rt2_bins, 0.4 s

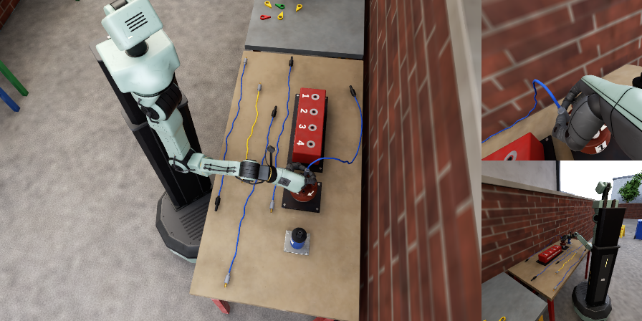R 423 395 1007, -16 81 -56, 98 20 1, 3, tips 24 40 127, 24 71 130, 8 54 76, -14 51 67. Base. Camera 893 -125 2345, -43 21 -88, 52 85 -6

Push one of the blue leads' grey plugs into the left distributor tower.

0 127 125 117 92 120 127 255 128 128 128 128 128 128 128 128 128 128 128 128 128 128 128
